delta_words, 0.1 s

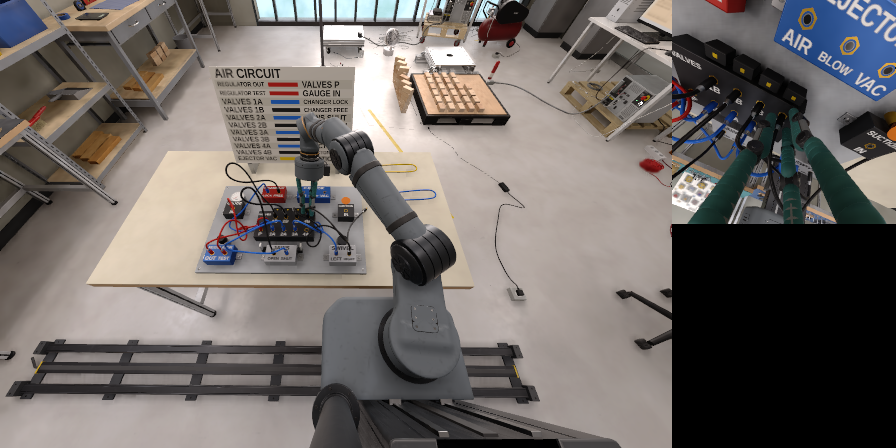R -106 697 512, -8 90 -43, 34 43 84, 25. Base. Head 0 57. Camera 760, 0 84 54, 100 0 0

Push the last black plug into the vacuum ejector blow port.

R right 1 up 9 away 5 B500500500
